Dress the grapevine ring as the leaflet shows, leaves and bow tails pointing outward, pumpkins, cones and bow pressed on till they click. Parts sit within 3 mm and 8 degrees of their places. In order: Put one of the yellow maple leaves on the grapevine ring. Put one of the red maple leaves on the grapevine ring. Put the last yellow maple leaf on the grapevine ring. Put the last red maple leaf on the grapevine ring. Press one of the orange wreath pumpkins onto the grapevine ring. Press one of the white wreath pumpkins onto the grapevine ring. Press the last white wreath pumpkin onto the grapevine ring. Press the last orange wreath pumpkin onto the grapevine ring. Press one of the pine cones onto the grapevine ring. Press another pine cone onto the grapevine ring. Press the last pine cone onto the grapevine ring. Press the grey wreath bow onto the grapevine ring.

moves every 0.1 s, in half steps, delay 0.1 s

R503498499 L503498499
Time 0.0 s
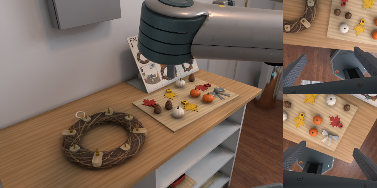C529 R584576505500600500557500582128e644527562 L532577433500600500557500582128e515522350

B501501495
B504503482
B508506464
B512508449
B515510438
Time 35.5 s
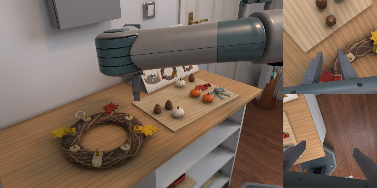C529 R639576554501600500596500527128e722526559 L494620466500600500518500402038e489542381

L626498580500490500500
L626498580500490500500
L628498581501490498500
L628498581501490498500e521504624
L628498581501490498500e529508627
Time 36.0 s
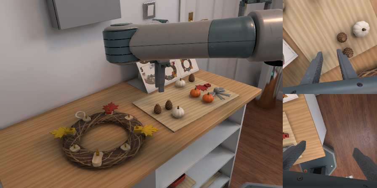C529 R639576554501600500596500527128e722526559 L519620482499600500525500403038e490543403

L626498580500490500500e536508629
L626498580500490500500e544512630
L626498580500490500500e550506628
L626498578501492498500
L626498578503490499500
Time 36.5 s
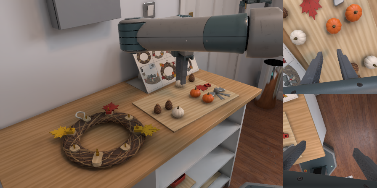C529 R639576554501600500596500527128e722526559 L545620499499600500532500405038e498544430

L626498580503490499500
L624500579502490501500
L619506575500492500500
L609512567500492500500
L585522552501492498500
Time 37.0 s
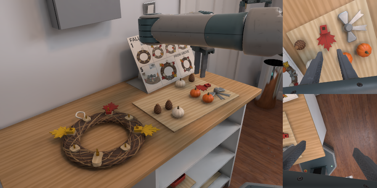C529 R639576554501600500596500527128e722526559 L571621515499600500538500408038e513546454

L557528535503494499500e547520546
L530522518
hold
hold
hold
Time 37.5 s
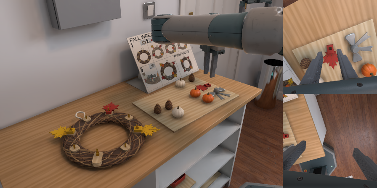C529 R639576554500600500596500527128e722526560 L583625523500600500542500409038e522549464

hold
L501498498
hold
L500500496
L498500495
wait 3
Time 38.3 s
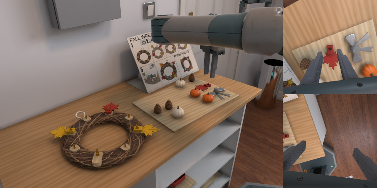C529 R639576554500600500596500527128e722526559 L583626523500600500542500409038e522550464

L499520497
L499542497
L500564496
L501568498
L501560498
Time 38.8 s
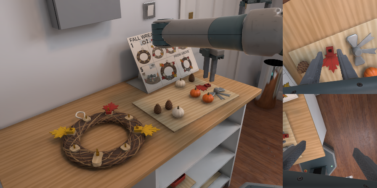C529 R639576554500600500596500527128e722526559 L583632523500600500542500409038e522553464

L499544497
L501524498
L500510496
hold
L499500497
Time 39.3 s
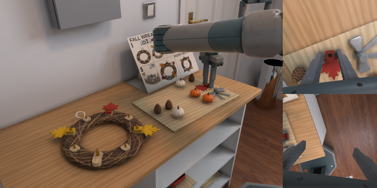C529 R639576554500600500596500527128e722526559 L583640523500600500542500409038e523559463

hold
hold
L501498498500500500462
hold
hold
hold
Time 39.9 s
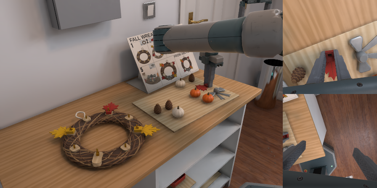C529 R639576554500600500596500527128e722526559 L583640523500600500542500409021e523559463

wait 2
L499482497
L498462495500498500500
L493432491500492500500e484456496
L486410482500486500500
L467398462500482500500
L448398440500478500500
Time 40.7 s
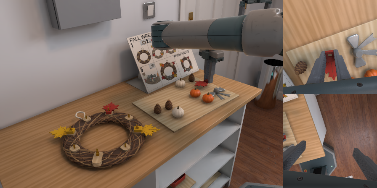C529 R639576554500600500596500527128e722526559 L582632522500600500545500411021e521553463

L428414419498476499500
L416436406498476499500
L409458397498476499500
L404476393498476499500
L401486389498474499500e429486372
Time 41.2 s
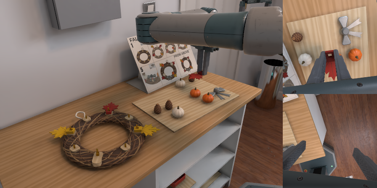C529 R639576554500600500596500527128e722526559 L568615507500600501559501419021e507544447

L401494389498474499500
L401496389497476501500
L402500388497476501500
L401500389499476502500
L401500389500474500500
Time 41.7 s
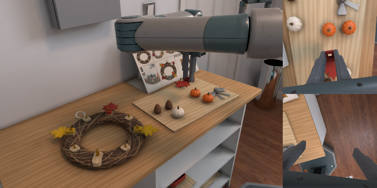C529 R639576554500600500596500527128e722526559 L547614485500600500572500430021e494542420

L403498390500476500500
L403498390498476499500e486490347
L403498390497476501500e495490350
L402498392497476501500e504486356
L403500390499476502500
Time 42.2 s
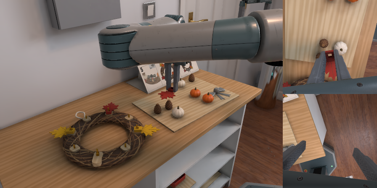C529 R639576554500600500596500527128e722526559 L527614463500600501583500444021e489541387

L402498392500474500500
L403498390500474500500
L402498392500474500500
L403498390499476502500
L402498392499476502500
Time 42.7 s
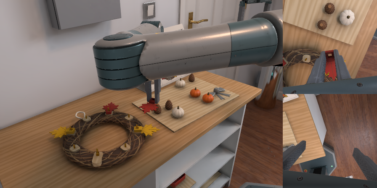C529 R639576554500600500596500527128e722526559 L506614442501600501592500460021e493540357

L403498390499476502500
L402498392499476502500
L402500392499476502500
L404500393499476502500
L404504393499474502500
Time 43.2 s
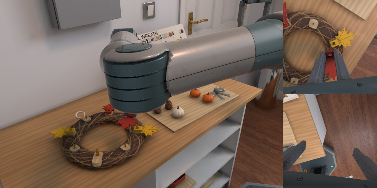C529 R639576554500600500596500527128e722526560 L486614420501600501597500476021e501538336

L404508393499474502500
L409516397499476502500
L418524407499478502500
L439534430499482502500
L460536453499486502500
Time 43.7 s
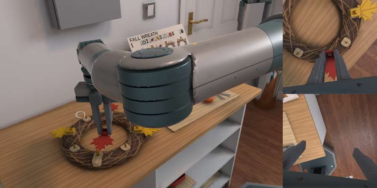C529 R639576554501600500596500527128e722526560 L466617399501600501600499493021e508537325

L480528475
hold
hold
hold
hold
